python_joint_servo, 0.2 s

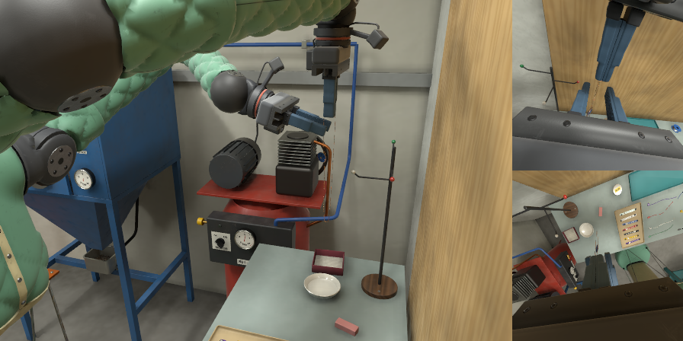R joints 119 -10 -95 63 -60 94 78, 721 359 1291, 0 0 -100, -9 -100 0, 0. L joints -15 113 24 135 34 -46 89, 707 362 1256, 95 -8 -29, -8 -100 0, 28. Torso joints 645. Camera 821 -388 1461, -30 88 -37, 95 31 -3
right.servo_j([2.082, -0.172, -1.658, 1.098, -1.047, 1.641, 1.354])
right.gripper.move(0.000)
left.servo_j([-0.270, 1.974, 0.421, 2.362, 0.587, -0.795, 1.546])
left.gripper.move(0.028)
torso.move(0.645)

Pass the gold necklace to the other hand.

right.servo_j([2.082, -0.172, -1.658, 1.097, -1.047, 1.641, 1.353])
left.servo_j([-0.271, 1.976, 0.422, 2.362, 0.589, -0.795, 1.548])
left.gripper.move(0.000)
